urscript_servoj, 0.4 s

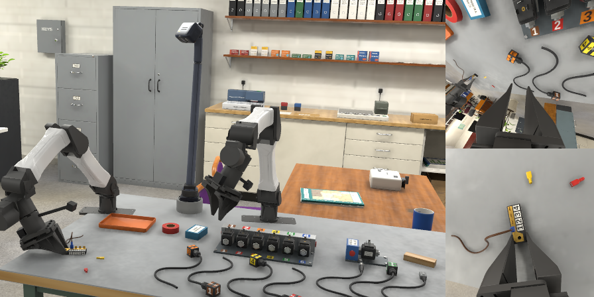R joints -19 44 76 72 67 61, 452 -324 14, -6 44 -90, 99 14 0, 24. L joints 18 21 77 63 67 -18, 429 126 140, 17 -46 -87, 66 71 -24, 28. Camera 1822 179 628, -98 -3 -20, -4 100 4
servoj([-0.3240, 0.7755, 1.3326, 1.2498, 1.1657, 1.0660]) # right
rq_move(173) # right
servoj([0.3100, 0.3644, 1.3469, 1.0912, 1.1751, -0.3151]) # left
rq_move(159) # left

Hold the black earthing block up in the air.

servoj([-0.3178, 0.7581, 1.3153, 1.2840, 1.1677, 1.0759]) # right
rq_move(207) # right
servoj([0.3340, 0.3667, 1.3415, 1.0447, 1.1208, -0.3485]) # left
